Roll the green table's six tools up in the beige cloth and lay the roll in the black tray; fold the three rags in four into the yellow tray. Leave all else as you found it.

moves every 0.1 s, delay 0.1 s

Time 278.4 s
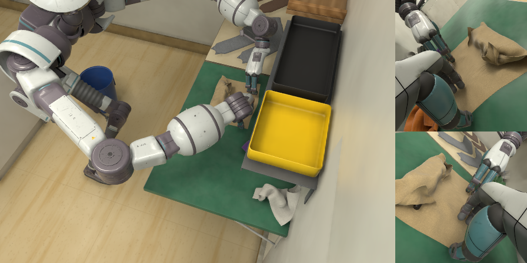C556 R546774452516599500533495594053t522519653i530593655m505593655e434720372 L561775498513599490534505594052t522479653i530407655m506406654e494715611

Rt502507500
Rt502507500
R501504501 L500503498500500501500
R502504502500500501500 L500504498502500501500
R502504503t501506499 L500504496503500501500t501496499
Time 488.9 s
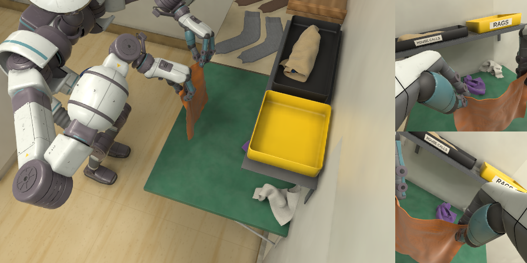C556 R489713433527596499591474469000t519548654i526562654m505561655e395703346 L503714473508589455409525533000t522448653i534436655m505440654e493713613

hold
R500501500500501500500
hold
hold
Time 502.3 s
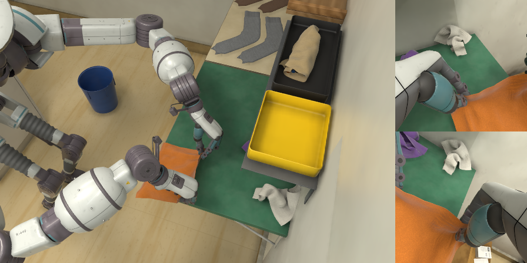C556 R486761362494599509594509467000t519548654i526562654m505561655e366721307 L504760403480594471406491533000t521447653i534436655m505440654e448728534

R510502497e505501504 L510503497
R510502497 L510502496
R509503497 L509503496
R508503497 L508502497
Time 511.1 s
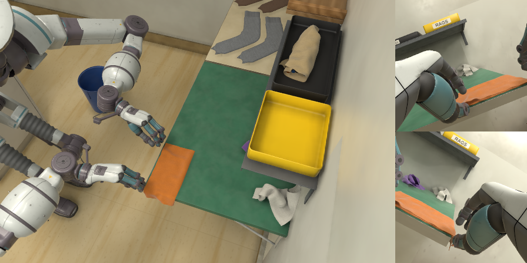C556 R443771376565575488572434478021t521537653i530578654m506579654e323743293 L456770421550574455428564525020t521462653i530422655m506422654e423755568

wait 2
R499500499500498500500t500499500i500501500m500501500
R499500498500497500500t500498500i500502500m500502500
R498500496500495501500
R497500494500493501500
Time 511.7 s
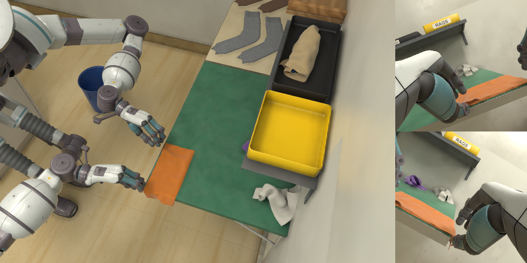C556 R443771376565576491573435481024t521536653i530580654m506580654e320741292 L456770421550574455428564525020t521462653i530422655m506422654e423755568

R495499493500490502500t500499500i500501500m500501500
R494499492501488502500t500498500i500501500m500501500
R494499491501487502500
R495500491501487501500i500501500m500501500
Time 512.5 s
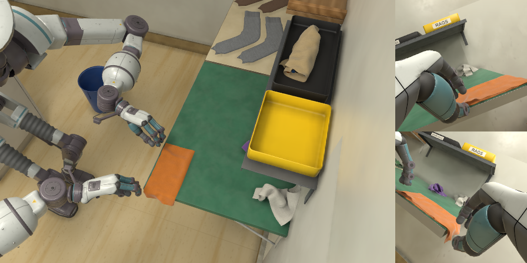C556 R438771370561578513578438507029t521533653i530583654m506583654e298727286 L456770421550574455428564525020t521462653i530422655m506422654e423755568

R497500489501488500500t500498500i500501500m500501500
R499500488500488500500i500501500m500501500
R501501488500488500500i500502500m500502500
R503501487500488499500
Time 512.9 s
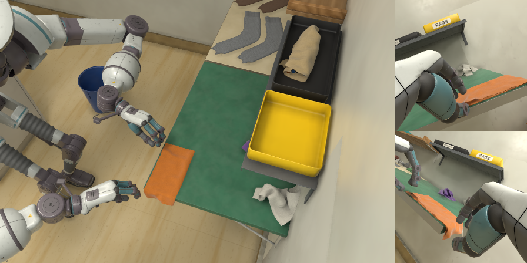C556 R437771366558578523576438520032t521532653i530584654m506584655e292722286 L456770421550574455428564525020t521462653i530422655m506422654e423755568

R504501485501488499500t501498500
R504501484501488499500i500501500m500501500
R504501484501488498500i500501500m500501500
R505502486500489498500t500499500m500501500
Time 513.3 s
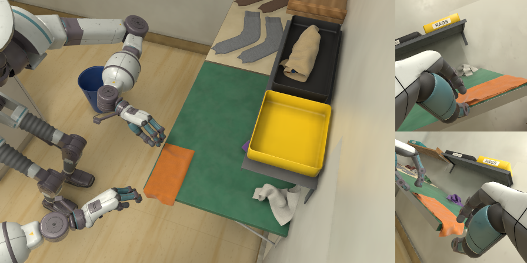C556 R439771360555577534570436532035t522530653i530586654m506586655e292720286 L456770421550574455428564525020t521462653i530422655m506422654e423755568

R506503487500490498500t500498500i500502500m500502500
R507502489501490498500
R507503491501491499500t500498500i500502500m500502500e509506500
R507502493501492498500e511508501
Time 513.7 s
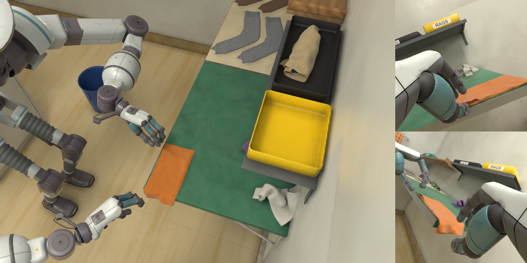C556 R441772355551575542563434541039t521529653i530587654m506588655e295720286 L456770421550574455428564525020t521462653i530422655m506422654e423755568

R506503495502493498500t500499500
R506502496503494497500t500499500i500501500m500501500
R506504497504495495500
R507505497505495494500t500498500i500501500m500501500
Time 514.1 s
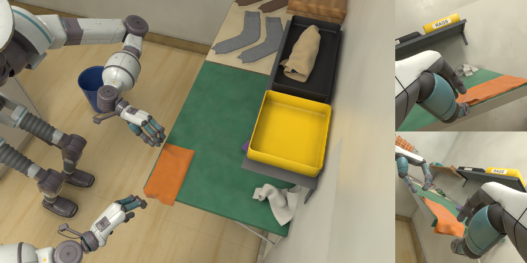C556 R444773354551570550555429544041t521528653i530589654m506589655e299725286 L456770421550574455428564525020t521462653i530422655m506422654e423755568

R508507497507495494500
R508507497508495493500i500501500m500501500
R507508498509494492500
R507508497510495491500t500499500m500501500
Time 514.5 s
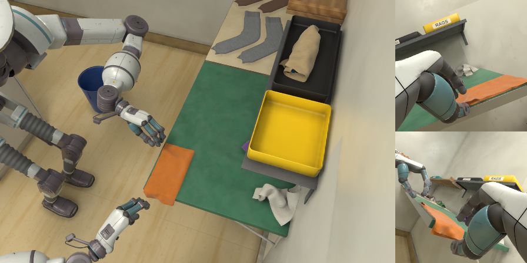C556 R447775353553559561544420540043t521526653i530590654m506590655e304733288 L456770421550574455428564526020t521462653i530422655m506422654e423755568

R508508497510495490500
R508509497510495490500t500499500i500501500m500501500
R507509498511495490500
R507510498511495491500t500499500m500501500
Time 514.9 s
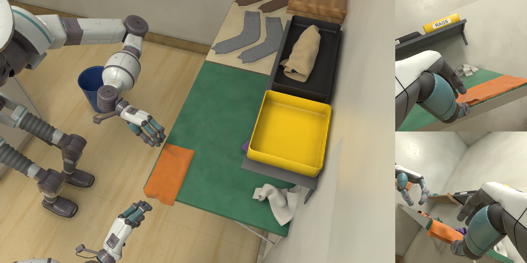C556 R450778352555542572529409530044t521526653i530590654m506591655e311744291 L456770421550574455428564526020t521462653i530422655m506422654e423755568

R507509499511495491500i499501500
R507509499511495491500t500499500m500501500
R507509499510495491500
R507508499509495492500t500499500i500501500m500501500
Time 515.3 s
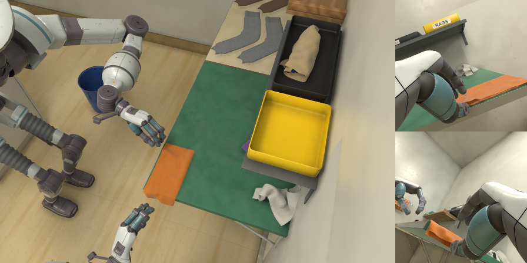C556 R453780352554523581515403517046t521525653i529591654m505592655e320756297 L456770421550574455428564526020t521462653i530422655m506422654e423755568

R506507500508496493500
R505507500508496494500t500498500i500501500
R504505500507497495500
R504504500505498496500i500501500m500501500
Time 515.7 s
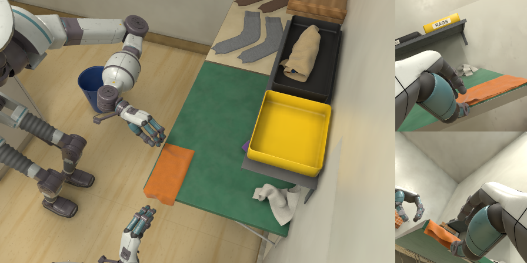C556 R455782352550508586505400506048t521523653i530592654m505592655e328763303 L456770421550574455428564525020t521462653i530422655m506422654e423755568

R503503500503499497500
R501502500502499498500
R501500500501499499500
R500500501
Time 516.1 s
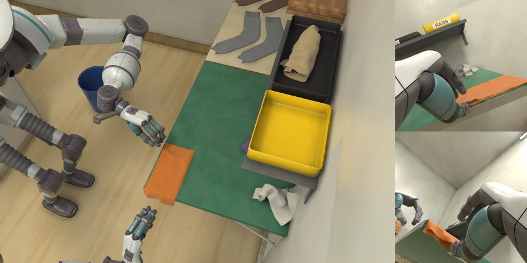C556 R455783352549504587502400503049t521523653i530593654m505593655e330766305 L456770421550574455428564525020t521462653i530422655m506422654e423755568

hold
hold
R503499499
R506499499
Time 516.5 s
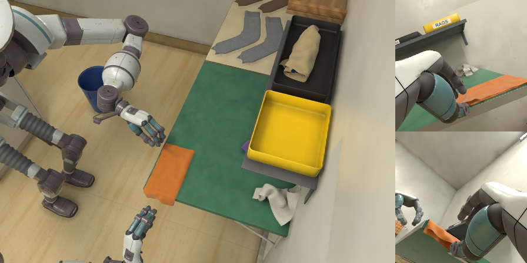C556 R456783352549504587502400503049t521523653i530593654m505593655e331766305 L456770421550574455428564525020t521462653i530422655m506422654e423755568

R511499499
R515499499
R519498499
R522498500e521499508
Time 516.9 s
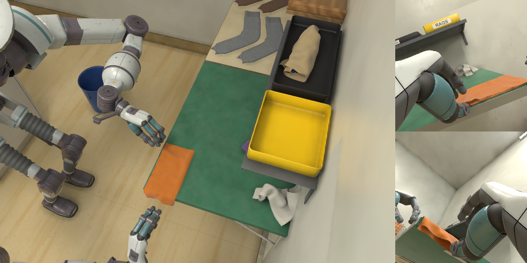C556 R461782352549504587502400503049t521523653i530593654m505593655e336767308 L456770421550574455428564525020t521462653i530422655m506422654e423755568

R523497499e523498508
R522497500
R520498501
R519498502
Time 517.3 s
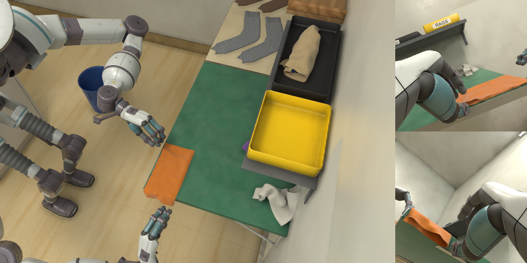C556 R470781352549504587502400503049t521523653i530593654m505593655e346766312 L456770421550574455428564525020t521462653i530422655m506422654e423755568

R517498504
R516498506
R516498508
R517498509
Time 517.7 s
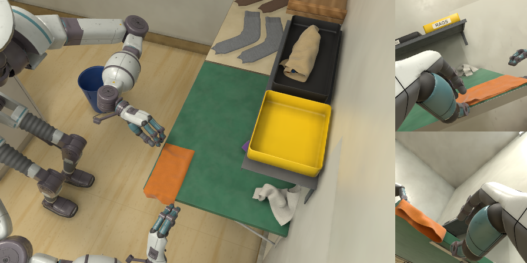C556 R477780354549504587502400503049t521523653i530593654m505593655e352767315 L456770421550574455428564525020t521462653i530422655m506422654e423755568

R515499510
R514499509
R510499507
R507499505
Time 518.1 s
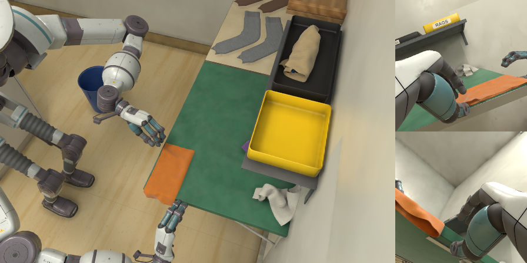C556 R483780358549504587502400503049t521523653i530593654m505593655e358767319 L456770421550574455428564525020t521462653i530422655m506422654e423755568

R503500502
hold
hold
Rt501499500i500502500m500501500
R498500501t501498500
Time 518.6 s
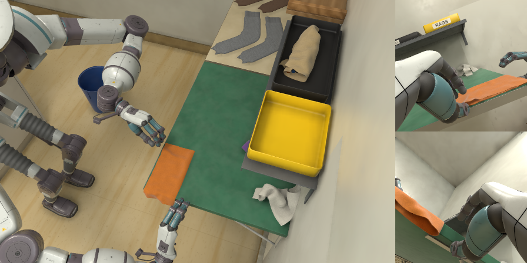C556 R484780358549504587502400503050t521523653i530593654m505593655e358767320 L456770421550574455428564525020t521462653i530422655m506422654e423755568

R496501502498500501500
R495501502497500502500t500497500i500502500m500502500
R495501502497500502500
R495502503497500501500
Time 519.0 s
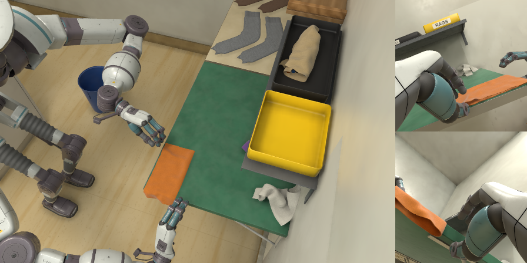C556 R482780359549507587504400506055t521520653i530596654m505595655e355766317 L456770421550574455428564526020t521462653i530422655m506422654e423755568

R495502503497500501500i500501500m500502499
R496501502497500502500t500498500i500502500
R495501502497500502500
R495500502497500502500
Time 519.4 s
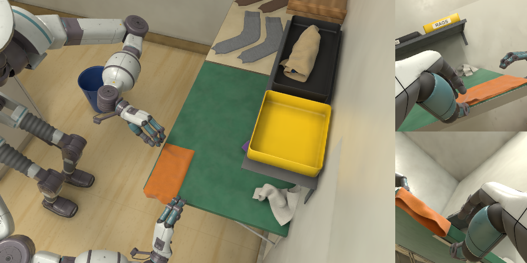C556 R480781360549512586506401511058t521519653i530597654m505597654e352765314 L456770421550574455428564525020t521462653i530422655m506422654e423755568

R495501502
R495501503498500501500t500498500i500502500m500502500
R495502504497500501500
R495500503497500501500t500499500
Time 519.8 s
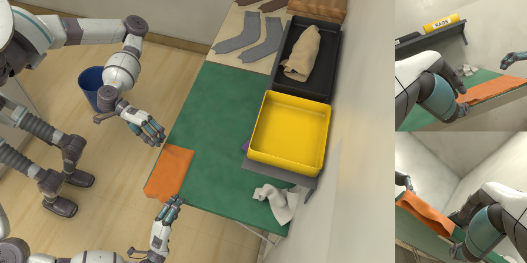C556 R478782361549516586508401514061t521517653i530599654m505599654e349764312 L456770421550574455428564525020t521462653i530422655m506422654e423755568

R495500502497500502500
R495500503e495492493
R495500503498500501500e495493493
R495500503498500501500
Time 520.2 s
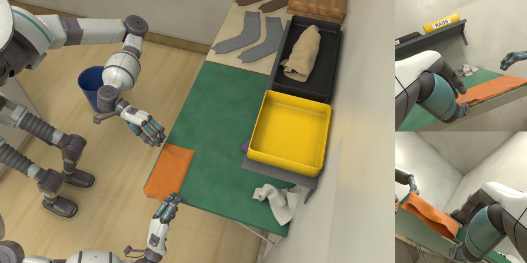C556 R476782363549520585510402517062t521517653i530599654m505599654e347761309 L456770421550574455428564525020t521462653i530422655m506422654e423755568

R494501503498500501500
R494500504498499501500
R495500503498499501500
R496499503498500501500
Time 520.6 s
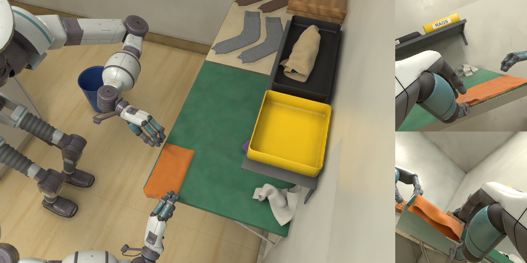C556 R474782364548523585511403520062t521517653i530599654m505599654e345760307 L456770421550574455428564525020t521462653i530422655m506422654e423755568

R496500503
R495500504499500501500
R495500504499500501500
R496500504498500501500
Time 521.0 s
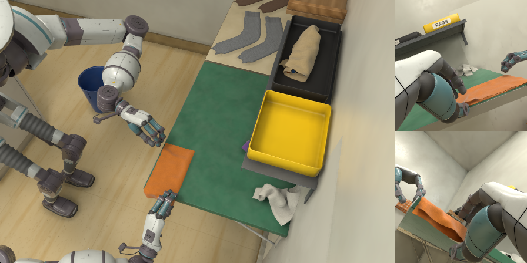C556 R472782365548526584513403522062t521517653i530599654m505599654e342759306 L456770421550574455428564525020t521462653i530422655m506422654e423755568

R496500504
R495499504499500501500
R495500504498500501500
R495500504
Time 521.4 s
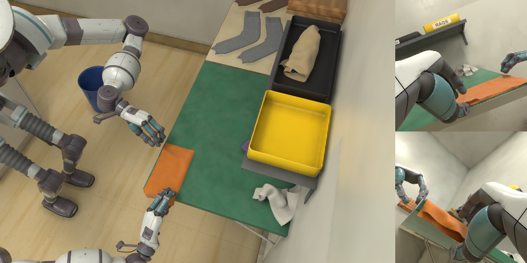C556 R470782367548528583514404524062t521517653i530599654m505599654e340758304 L456770421550574455428564526020t521462653i530422655m506422654e423755568

R496500504
R497500504499500501500
R497500505
R496500505
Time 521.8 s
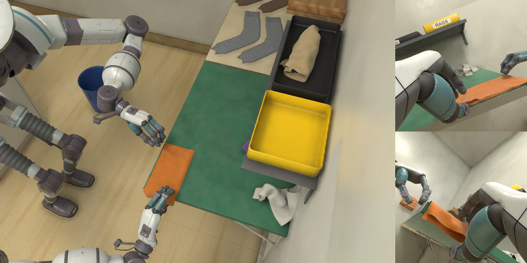C556 R469782369547530583515405526062t521517653i530599654m505599654e338757303 L456770421550574455428564525020t521462653i530422655m506422654e423755568

R496500505499500500500
R497499505
R498499505
R499500506
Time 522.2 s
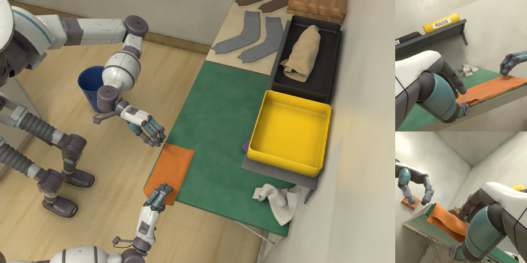C556 R467782371547531583515405527062t521517653i530599654m505599654e337757303 L456770421550574455428564525020t521462653i530422655m506422654e423755568

R499500506
R500500506
R500499506
R500498506
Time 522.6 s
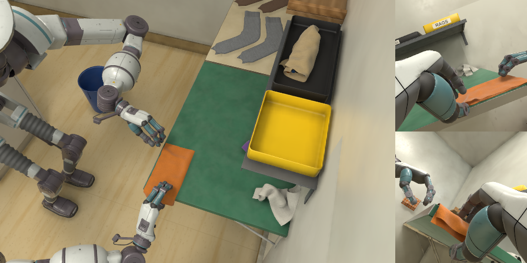C556 R467782374547531583515405527062t521517653i530599654m505599654e337758303 L456770421550574455428564525020t521462653i530422655m506422654e423755568

R500498505
R500498505
R500498504
R500497502
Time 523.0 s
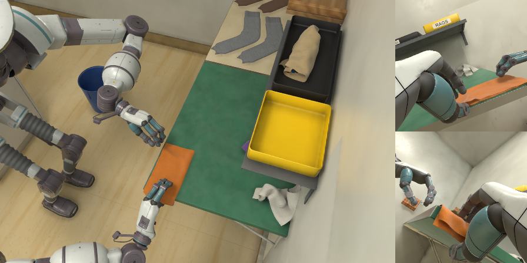C556 R467782376547531583515405527062t521517653i530599654m505599654e337758303 L456770421550574455428564525020t521462653i530422655m506422654e423755568

R500496500
R500495500
R500495500
R500495500
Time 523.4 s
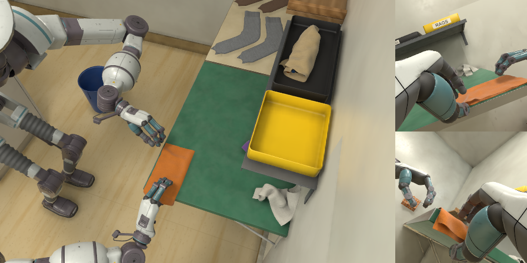C556 R467780376547531583515405527062t521517653i530599654m505599654e337757303 L456770421550574455428564525020t521462653i530422655m506422654e423755568

R500496500
R499497499
R499498498
R498498496
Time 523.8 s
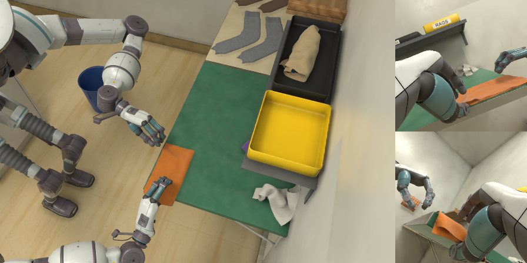C556 R467778375547531583515405527062t521517653i530599654m505599654e336757302 L456770421550574455428564525020t521462653i530422655m506422654e423755568

R498498495
R498499495
R498499496
R498499496
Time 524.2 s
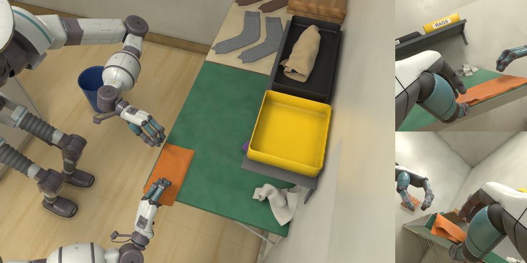C556 R466778374547531583515405527062t521517653i530599654m505599654e335756302 L456770421550574455428564525020t521462653i530422655m506422654e423755568

R498498496t500501500i500499500
R498498496
R498498496t500502500
R498498496t500506500i500497500m501499500
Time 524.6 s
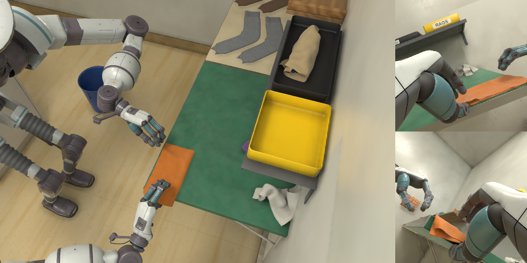C556 R465777372547530583515405527063t521515653i530599654m505599654e334755301 L456770421550574455428564525020t521462653i530422655m506422654e423755568

R498498496t501511499i500495500m501498500
R498497497t501516498i500492499m500496499
R498497498t501515498i500493499m500496499
R499496499t500501500i500503500m500499500
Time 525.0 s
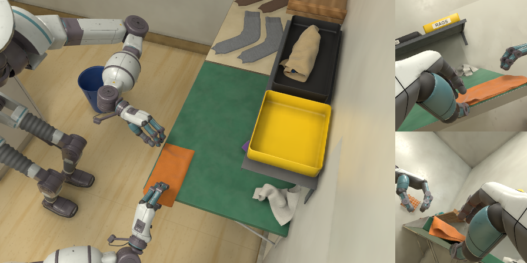C556 R465777370547531583515405527049t521524652i530591654m506596653e333755300 L456770421550574455428564526020t521462653i530422655m506422654e423755568

R499496499t500498501i500502501m500501501
R499497499t500494501i500505501m500501501
R499498499t501497501i500500501m500499501
R499497499
